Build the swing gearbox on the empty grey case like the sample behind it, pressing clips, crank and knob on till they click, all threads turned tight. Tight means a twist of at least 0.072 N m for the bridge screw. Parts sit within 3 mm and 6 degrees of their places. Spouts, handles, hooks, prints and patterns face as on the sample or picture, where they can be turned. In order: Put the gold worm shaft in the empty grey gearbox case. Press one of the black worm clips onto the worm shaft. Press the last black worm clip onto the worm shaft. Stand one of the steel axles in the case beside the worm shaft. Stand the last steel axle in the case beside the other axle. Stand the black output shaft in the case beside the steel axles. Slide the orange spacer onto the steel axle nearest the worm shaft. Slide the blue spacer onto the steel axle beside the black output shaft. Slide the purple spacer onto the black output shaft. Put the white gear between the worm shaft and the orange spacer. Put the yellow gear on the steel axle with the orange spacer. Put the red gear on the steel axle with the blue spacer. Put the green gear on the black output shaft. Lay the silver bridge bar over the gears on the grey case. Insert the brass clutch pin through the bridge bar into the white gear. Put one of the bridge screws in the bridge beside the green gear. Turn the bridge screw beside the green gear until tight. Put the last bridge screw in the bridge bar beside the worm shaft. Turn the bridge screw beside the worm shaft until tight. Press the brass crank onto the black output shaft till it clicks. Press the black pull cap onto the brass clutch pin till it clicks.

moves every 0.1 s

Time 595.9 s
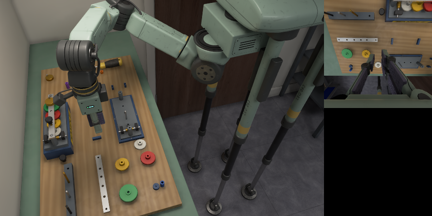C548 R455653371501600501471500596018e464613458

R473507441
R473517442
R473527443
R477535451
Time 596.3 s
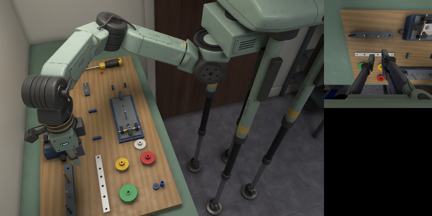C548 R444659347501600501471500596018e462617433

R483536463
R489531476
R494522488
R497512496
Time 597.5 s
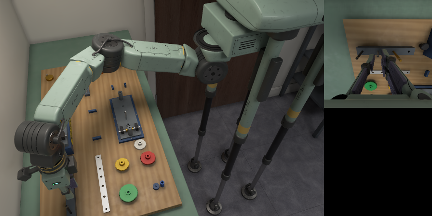C548 R438677335500600500472500596018e460626422

R500510500
R500505500
R500502500500500500482
R500501500
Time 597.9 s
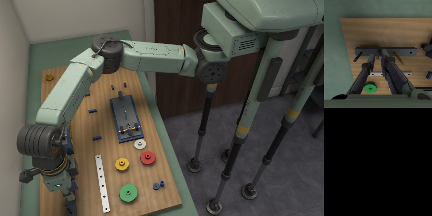C548 R438680335500600500472500596014e460627423

hold
hold
hold
hold
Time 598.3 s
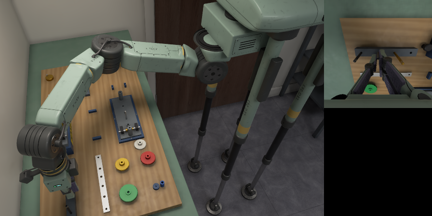C548 R438680335500600500472500596005e460627423

hold
hold
R500499500
R500494500
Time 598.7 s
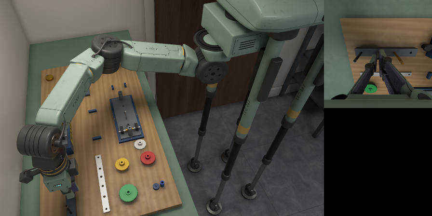C548 R438679335500600500472500596004e460627423

R500486500
R500474500
R501466501
R502467505
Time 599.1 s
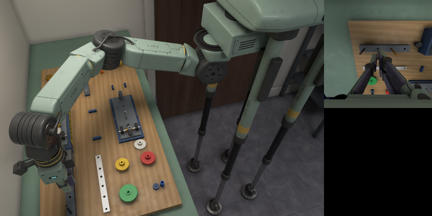C548 R439668335500600500471500596004e461623422

R505475512
R509486524
R514495536
R518500547
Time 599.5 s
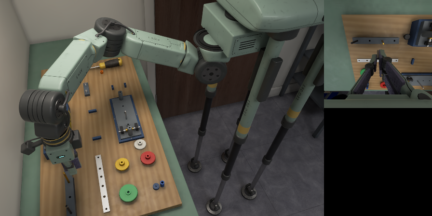C548 R443663347499600500472500596004e461618432

R521500553
R522500557e503501560
R523500558
R523501557
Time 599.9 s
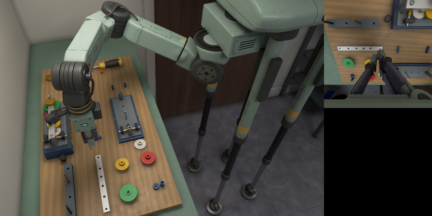C548 R452663371499600499472500596004e462617456

R523501558
R522500557
R523500559
R523501558
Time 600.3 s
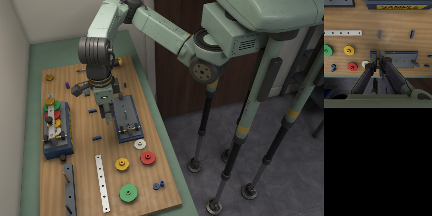C548 R461663395499600499472500596004e470618481

R522502556
R520507550
R517514542
R511522529e516522527
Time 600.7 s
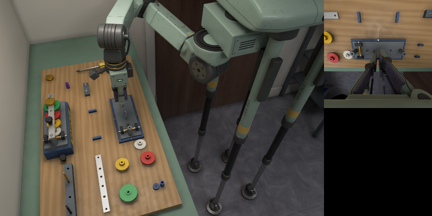C548 R469667414500600500472500596004e482623500

R507527518
R503524508500500500500
R501516503
R501507500
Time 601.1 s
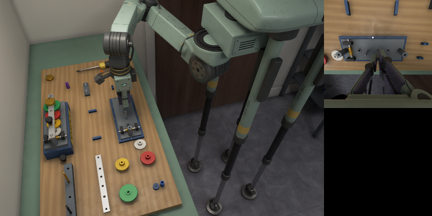C548 R470676418500600500472500596004e484630506

hold
R500500500
hold
hold
R499500500
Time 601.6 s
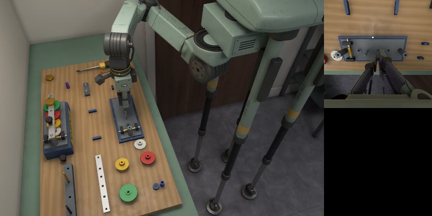C548 R470676418500600500472500596004e485630506

R499501499500500499500
R499503499
R500505500
R500506500
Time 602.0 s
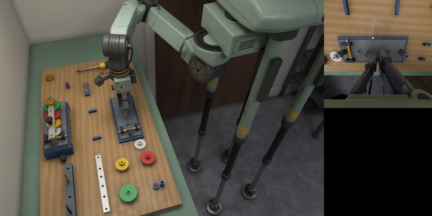C548 R470677418501600500472500596004e484631506

R500506500
R500507500
R500508500
hold
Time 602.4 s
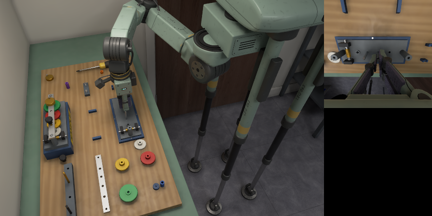C548 R470680418501600500472500596004e484632506

hold
hold
R500500500500500500510
R500500500500500500507
hold
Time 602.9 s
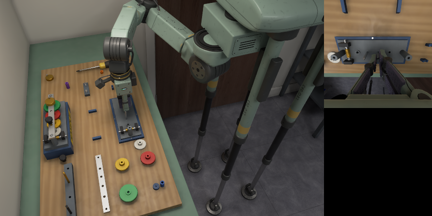C548 R470680418500600500472500596009e484632506

hold
R500497500
R500491500
R499482500
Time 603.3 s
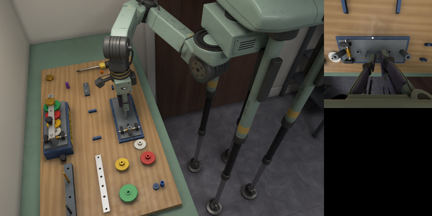C548 R470678418500600500472500596013e484631506

R499474498
R498472492500500500505
R495480482
R490490470
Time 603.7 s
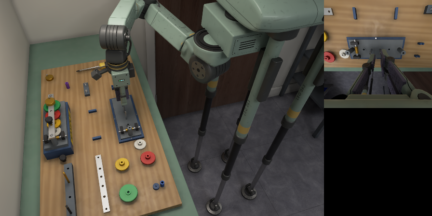C548 R469668414500600500472500596017e482625502

R486497456
R483499447
R483500443e469492447
R482500441
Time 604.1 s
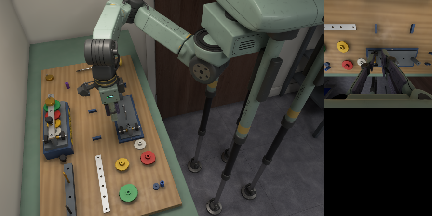C548 R462667393501600500472500596018e470620482

R481501439
R482500440
R482500440
R481500439
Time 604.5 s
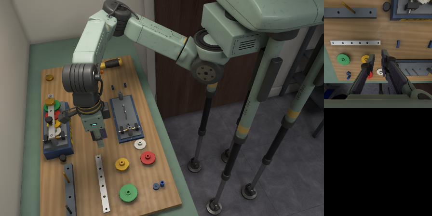C548 R455667368501600500472500596018e462618457

R481501439
R481501439
R481501440
R482501444
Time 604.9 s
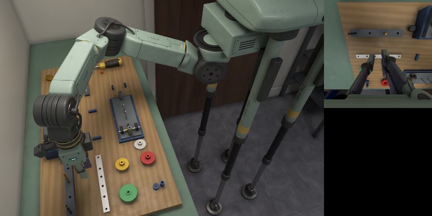C548 R448667342501600500472500596018e461619430

R484501450
R487503460
R491506473
R494506485
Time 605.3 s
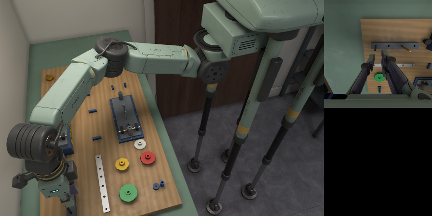C548 R443668325501600500472500596018e465622411

hold
R499501499
hold
hold
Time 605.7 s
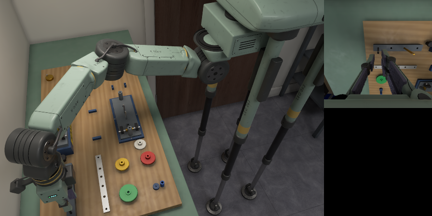C548 R442668324500600500472500596018e465622410

R500505500
R500510500
R499518500
R499522500
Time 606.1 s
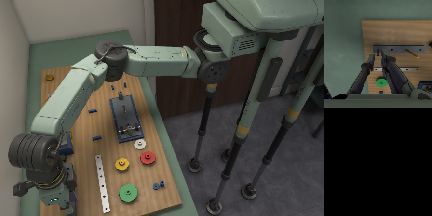C548 R442674324500600500472500596018e464624410

R500519500
R500512500
R500507500
R500503500500499500482
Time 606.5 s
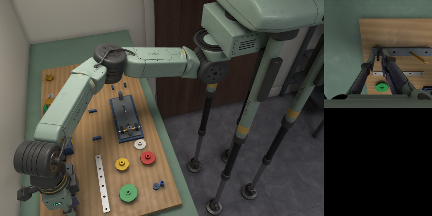C548 R442679323500600500472500596018e463627411

R500501500
hold
hold
hold
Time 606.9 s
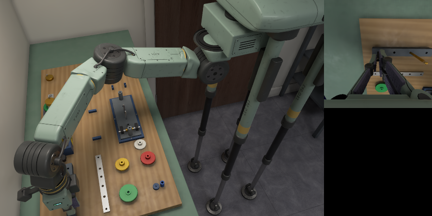C548 R442679324500600500471500596005e463627411

hold
hold
hold
R500499500
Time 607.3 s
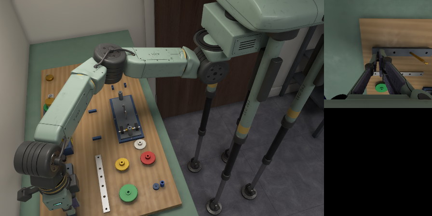C548 R442679324500600500471500596005e463627411

R500493500
R500487500
R500482500
R501482501
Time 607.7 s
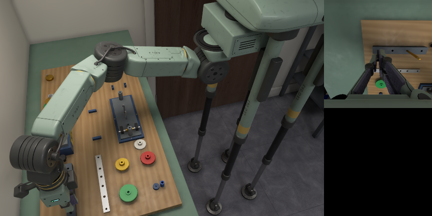C548 R442673324500600500471500596004e464625411

R502487505
R503495512
R506500525
R509500536
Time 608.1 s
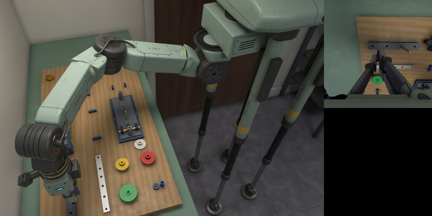C548 R444671331500600500471500596004e463622416

R512499547e490498552
R514500555
R514501558
R515500558
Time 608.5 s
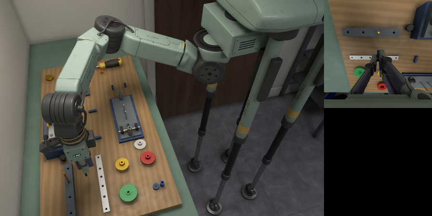C548 R449671353499600499471501596004e460621440

R515499559
R515499560
R515500560
R515501560
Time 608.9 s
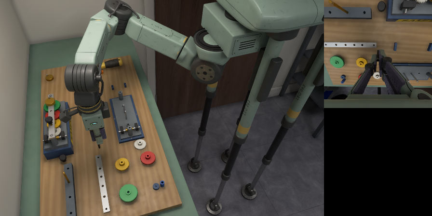C548 R455671378499600499471501596004e463620465

R516500559
R515500558
R515500559e528511555
R515500559
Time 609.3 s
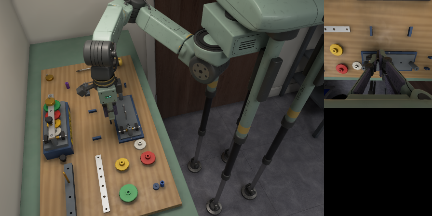C548 R461671403500600499471501596004e473622489

R514500556
R513501552
R511503542
R508505531500500500500
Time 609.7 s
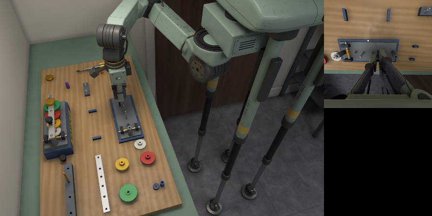C548 R466672423500600499471501596004e488628508

R504508518
R502510508
R500507502
hold
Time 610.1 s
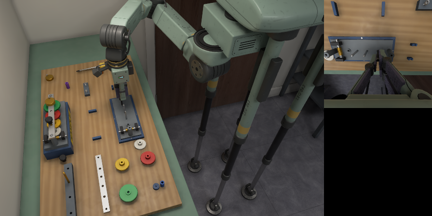C548 R467675426500600499471501596004e492631512

hold
hold
R501500500
R502501499501500500500
R502503499
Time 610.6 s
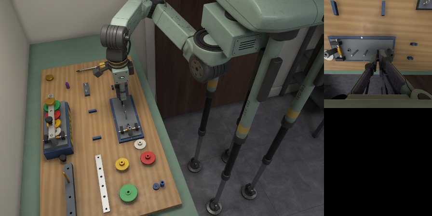C548 R467675426500600500471500596004e492630512

R501505500
R500506500
R500506500
R500507500
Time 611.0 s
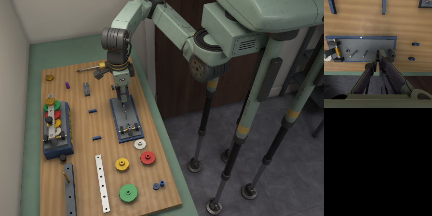C548 R467678426500600500471500596004e491631512

hold
R500501500
hold
hold
R499500500500500500510
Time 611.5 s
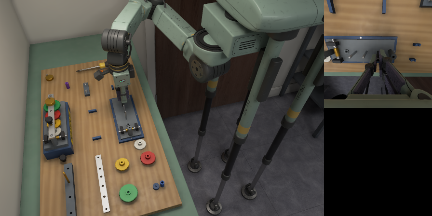C548 R467678426500600500471500596004e491632512

R500500500500500500507
R500500500
hold
R500497500
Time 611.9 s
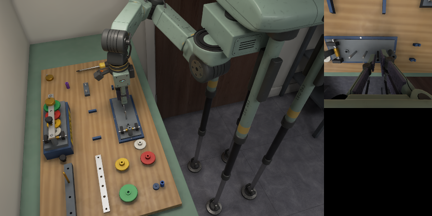C548 R467678426500600500471500596013e491632512

R500491500
R500482500e503488499
R500473500e509473498
R499472503500498500512e510475499
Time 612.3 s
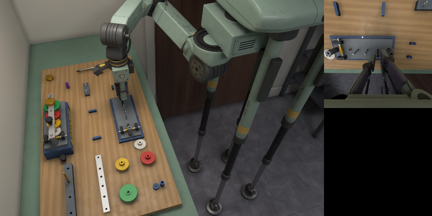C548 R467672426500600500471500596013e493626511

R496479508500492500500e507491502
R490491516500483499500e506507507
R484497527500471499500e515506512
R480499536500461500500e523502515
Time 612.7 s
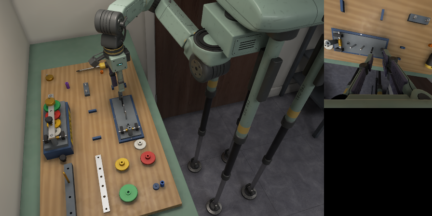C548 R463666432500600500449500586025e497625514

R478500541500456500500e520511516
R477501541500455500500e510525513
R476501542500453500500
R476502543500452501500e511520510
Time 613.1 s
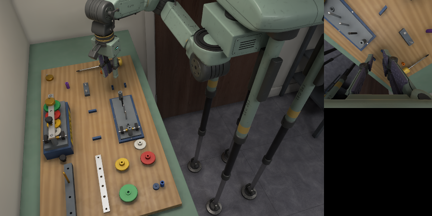C548 R454666450501600499407501537025e503633520

R476506543500452501500e518502509
R476512544501452501500e518499508
R477520541501454501500e517494506
R479527537500459501500e518486504
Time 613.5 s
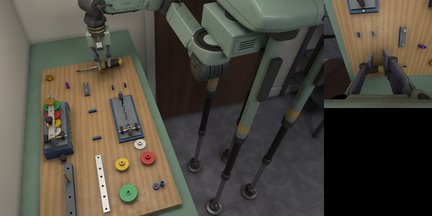C548 R444671468501600499404500471025e510634523

R484524528500469501500e516482502
R490516518501480501500e508492501
R495508508501489501500
hold
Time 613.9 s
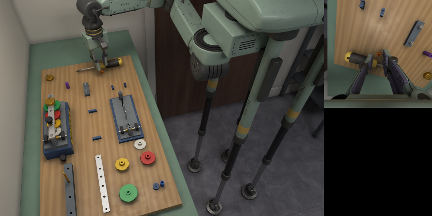C548 R439678476500600500419500441025e514631524

hold
R500500500
hold
R500504499
